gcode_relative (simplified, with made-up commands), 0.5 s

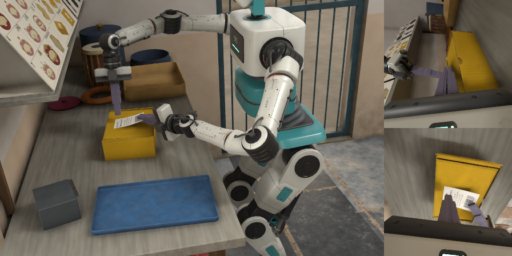R 604 -12 127, 2 25 -97, -100 7 0, 0. L 518 22 105, 61 -78 -17, -24 2 -97, 0. Base. Camera 502 1495 803, -10 -88 -46, -99 15 -6

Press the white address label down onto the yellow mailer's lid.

T1 G91 G1 X3.4 Y24.9 Z-30.8 A0.3 B0.2 C-0.4 S0.0
T2 G91 G1 X-1.3 Y0.3 Z0.7 A0.0 B0.0 C0.0 S12.2
